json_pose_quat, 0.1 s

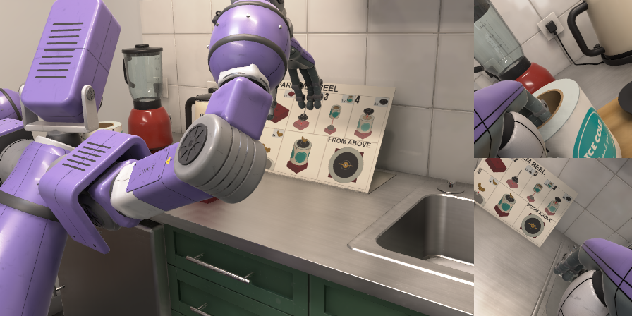R 352 -386 307, 0 0 -100, 100 0 0, 96, tips 15 -12 123, 21 106 124, 4 106 125, -13 107 122. L 471 471 113, 26 0 -97, -97 -1 -26, 24, tips 16 -28 124, 23 -67 126, 7 -67 125, -10 -40 59. Base. Camera -388 -886 482, 73 62 -29, 64 -77 -4
{"right": {"position": [0.352, -0.386, 0.307], "rotation": [0.000, -0.707, -0.707, 0.000], "gripper": 0.096, "thumb": [0.015, -0.012, 0.123], "index": [0.021, 0.106, 0.124], "middle": [0.004, 0.106, 0.125], "ring": [-0.013, 0.107, 0.122]}, "left": {"position": [0.471, 0.471, 0.113], "rotation": [0.091, -0.703, 0.699, -0.095], "gripper": 0.024, "thumb": [0.016, -0.028, 0.124], "index": [0.023, -0.067, 0.126], "middle": [0.007, -0.067, 0.125], "ring": [-0.010, -0.040, 0.059]}, "base": [0.000, 0.000, 0.000]}

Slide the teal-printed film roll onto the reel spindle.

{"left": {"position": [0.470, 0.471, 0.125], "rotation": [0.097, -0.703, 0.698, -0.097], "gripper": 0.009, "thumb": [0.019, -0.064, 0.108], "index": [0.021, -0.045, 0.118], "middle": [0.005, -0.047, 0.116], "ring": [-0.010, -0.041, 0.057]}}
